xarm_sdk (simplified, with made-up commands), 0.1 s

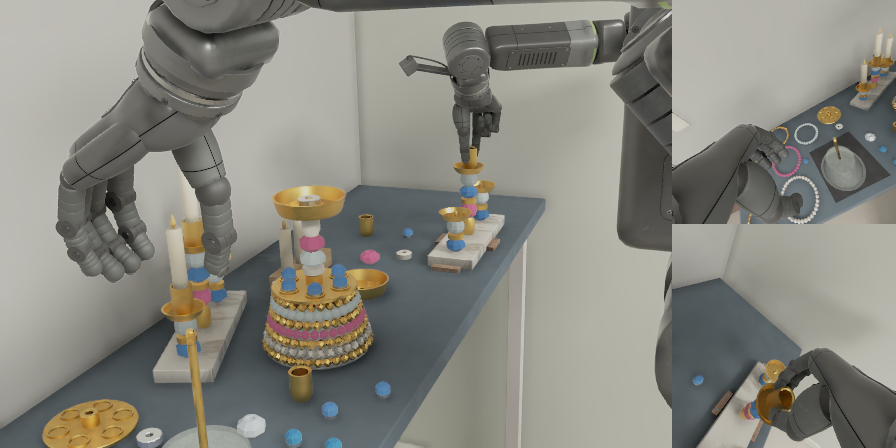R 381 -520 176, 0 0 -100, 8 -100 0, 21, tips 16 28 124, 24 63 125, 7 64 125, -10 43 56, -22 42 51. L 327 434 337, 0 -20 -98, -100 0 -1, 47, tips 15 -16 124, 21 -78 126, 4 -78 125, -12 -78 122, -27 -80 109. Base. Camera 13 841 518, 40 -86 -32, -91 -41 -5
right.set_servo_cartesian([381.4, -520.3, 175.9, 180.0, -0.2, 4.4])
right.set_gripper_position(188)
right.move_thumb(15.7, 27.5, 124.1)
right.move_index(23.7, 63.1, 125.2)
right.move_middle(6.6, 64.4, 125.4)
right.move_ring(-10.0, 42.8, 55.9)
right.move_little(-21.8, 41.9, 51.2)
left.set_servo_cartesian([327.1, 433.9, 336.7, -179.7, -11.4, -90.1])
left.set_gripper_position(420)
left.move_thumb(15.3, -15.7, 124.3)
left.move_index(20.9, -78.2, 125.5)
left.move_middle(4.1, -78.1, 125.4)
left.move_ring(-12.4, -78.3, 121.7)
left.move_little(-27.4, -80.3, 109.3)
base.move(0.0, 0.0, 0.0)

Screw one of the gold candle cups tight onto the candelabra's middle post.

right.set_servo_cartesian([381.7, -520.4, 176.1, 180.2, 0.1, -4.6])
right.set_gripper_position(57)
right.move_thumb(17.0, 46.9, 118.3)
right.move_index(22.0, 53.5, 122.2)
right.move_middle(6.1, 53.7, 121.2)
right.move_ring(-10.1, 43.1, 55.7)
right.move_little(-21.4, 41.8, 51.2)
left.set_servo_cartesian([328.0, 433.8, 336.5, -179.7, -11.4, -90.1])
left.set_gripper_position(422)
left.move_thumb(15.4, -15.5, 124.3)
left.move_index(20.9, -78.4, 125.6)
left.move_middle(4.1, -78.2, 125.3)
left.move_ring(-12.4, -78.1, 121.7)
left.move_little(-27.4, -80.1, 109.3)
